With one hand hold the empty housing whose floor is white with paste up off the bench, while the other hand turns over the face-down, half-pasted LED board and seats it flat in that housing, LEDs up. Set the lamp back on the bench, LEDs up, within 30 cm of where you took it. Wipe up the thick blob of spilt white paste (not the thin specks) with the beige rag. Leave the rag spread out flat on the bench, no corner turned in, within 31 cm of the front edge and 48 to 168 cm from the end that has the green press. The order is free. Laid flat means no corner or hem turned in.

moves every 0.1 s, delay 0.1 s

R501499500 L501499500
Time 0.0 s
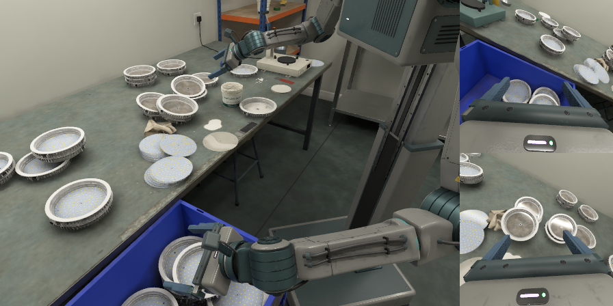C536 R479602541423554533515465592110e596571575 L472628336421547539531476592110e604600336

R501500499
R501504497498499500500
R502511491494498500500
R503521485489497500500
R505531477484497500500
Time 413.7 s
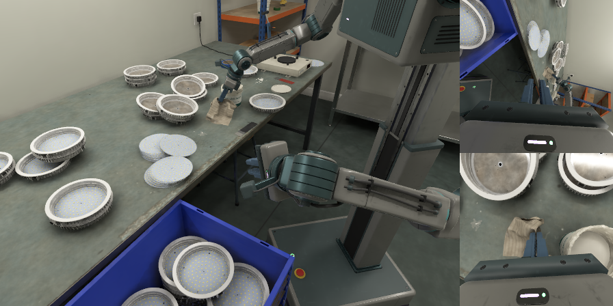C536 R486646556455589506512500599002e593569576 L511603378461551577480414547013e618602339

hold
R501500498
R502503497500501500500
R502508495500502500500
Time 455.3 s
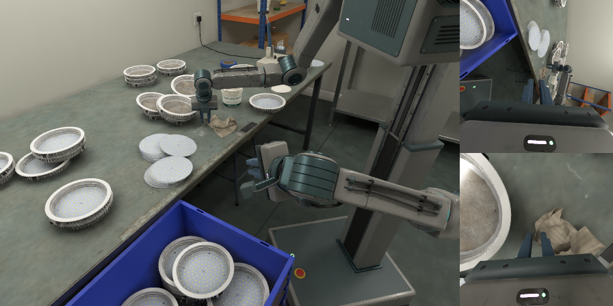C536 R470660530498598521600500509017e561600527 L511603378461551577480414547013e618602339

hold
R501499500500500500496
R501498500
R502496501500499500497
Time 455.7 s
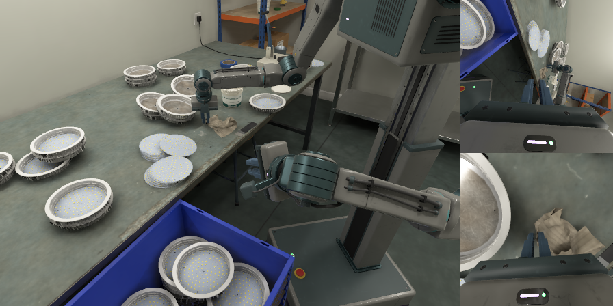C536 R470660530499598521600500509009e561600527 L511603378461551577480414547013e618602339

R503492503501497500500
R505486507502494501497
R508481511503490501500
R511478516504487501500
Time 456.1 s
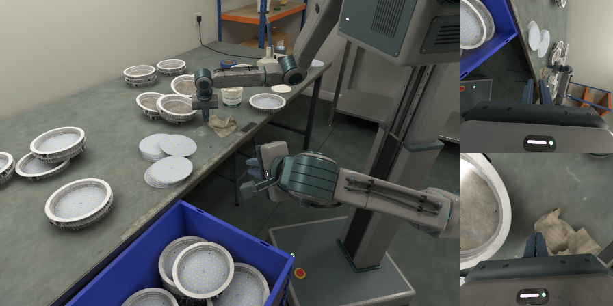C536 R470659531498598521599499511002e562600528 L511603377461551577480414547013e618602339

R513478521505484501500
R515481526505482501500
R516484529505480502506
R517489531505479502500
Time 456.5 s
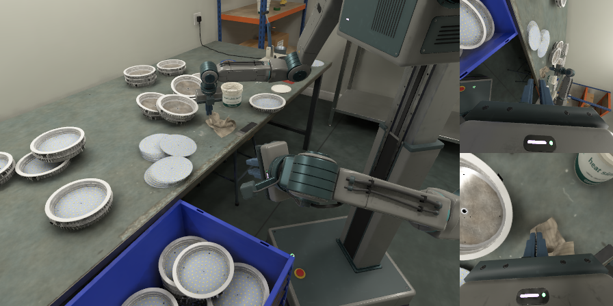C536 R474652537493596525596500527002e568598536 L511603377461551577480414547013e618602339

R517493531504480502500
R516499532504480502500
R515503532503481501500
R513507531502483501500
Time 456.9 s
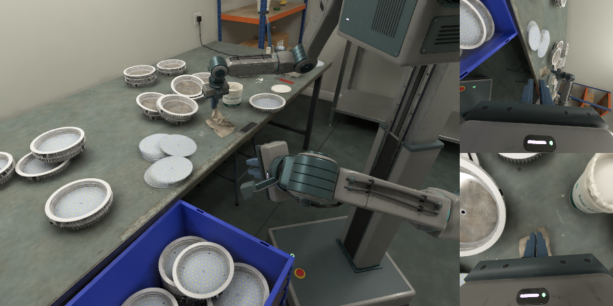C536 R479650547485595527588500548002e576594548 L511603378461551577480414547013e618602339

R511509530502485501500
R509512526501487501500
R508513523501489501500
R507513520500490501500
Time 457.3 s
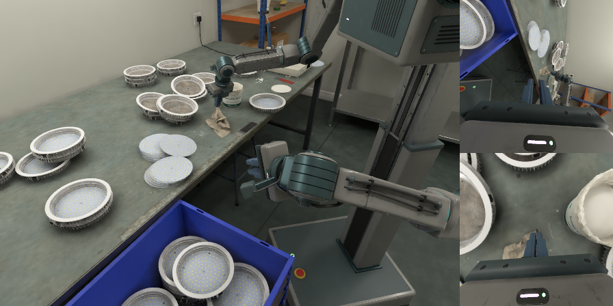C536 R482653556479594526578500563002e582588557 L511603378461551577480414547013e618602339

R506512518500491500500
R505510514500493500500
R503507510500495500500
R502504506
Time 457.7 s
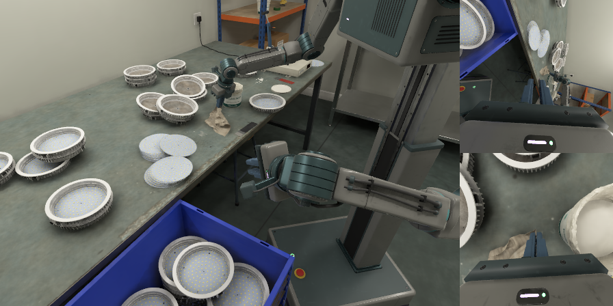C536 R484658562476594524571500570002e584585561 L511603378461551577480414547013e618602339

hold
hold
hold
R500501499502505502516
